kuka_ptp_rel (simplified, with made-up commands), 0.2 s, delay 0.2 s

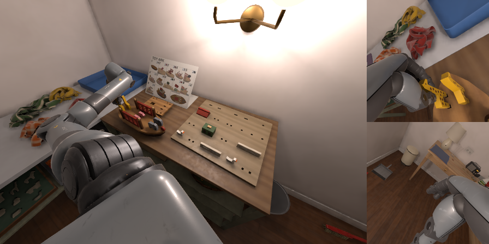R joints 82 120 -67 119 -101 95 -95, 421 -437 341, 0 0 -100, 36 -93 0, 96, tips 17 -13 122, 29 106 123, 6 107 125, -18 107 121. L joints -36 65 40 83 42 -93 88, 175 809 139, 2 -13 -99, 54 -83 12, 1, tips 17 -35 123, 24 -58 125, 6 -47 121, -14 -43 56. Torso joints 657. Base. Head 52 46. Camera 100 63 613, 43 55 -72, 78 -62 0

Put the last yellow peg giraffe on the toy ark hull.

R: PTP_REL {A1 0.00, A2 -0.05, A3 0.02, A4 -0.01, A5 -0.01, A6 0.04, A7 0.02}
L: PTP_REL {A1 0.18, A2 -0.05, A3 -0.33, A4 -0.19, A5 -0.08, A6 0.23, A7 0.07}
L: GRIP(0.0)
